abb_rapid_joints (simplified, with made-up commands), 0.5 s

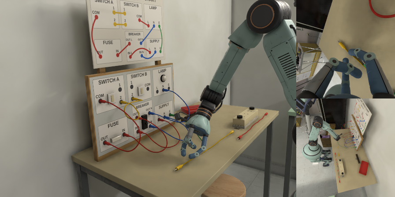R joints 7 6 131 62 55 37, 343 134 41, 4 70 -71, -3 -71 -71, 26, tips 0 29 102, 15 8 147, -15 9 146. Torso joints 92. Base. Camera -84 804 425, 65 -73 -21, -75 -66 -6
MoveAbsJ [7.1,6.2,130.6,61.8,55.1,37.3], v10, fine, tool0;
g_MoveTo 26.4;
Set_thumb [0.0,28.6,102.1];
Set_index [15.2,8.3,146.7];
Set_middle [-15.4,8.7,146.4];
Set_torso [92.5];
Set_base [0.0,0.0,0.0];

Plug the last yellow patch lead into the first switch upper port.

MoveAbsJ [1.5,9.0,131.7,67.5,50.1,35.0], v100, fine, tool0;
g_MoveTo 26.2;
Set_thumb [0.0,28.5,102.1];
Set_index [15.2,8.2,146.8];
Set_middle [-15.2,8.8,146.4];
